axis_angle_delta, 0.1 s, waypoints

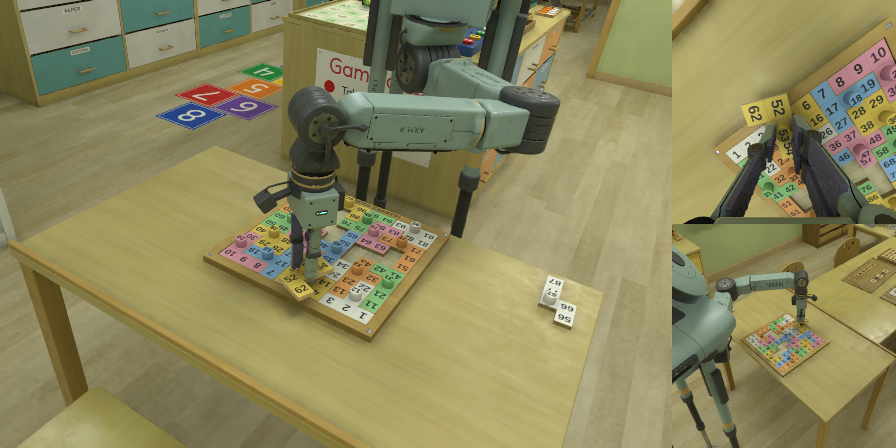R 761 -53 71, 0 0 -100, -75 -66 0, 19. Base. Camera 1390 178 603, -79 -24 -56, -34 94 8

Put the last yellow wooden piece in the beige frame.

position: -3.2 1.7 0.0; rotation: 0.00 0.01 1.00 26.1; gripper: 1.3
base: 0.0 0.0 0.0
